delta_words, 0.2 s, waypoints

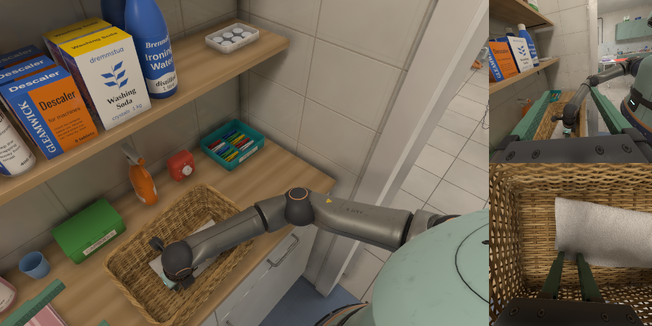R -176 821 329, -15 97 17, 73 -1 69, 24. L -217 411 129, 54 7 84, 84 4 -55, 80. Camera 1725, 0 73 68, 100 1 0

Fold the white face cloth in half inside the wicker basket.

R right 2 down 5 away 2 tipaway 0 close 5 L left 1 tipaway 0
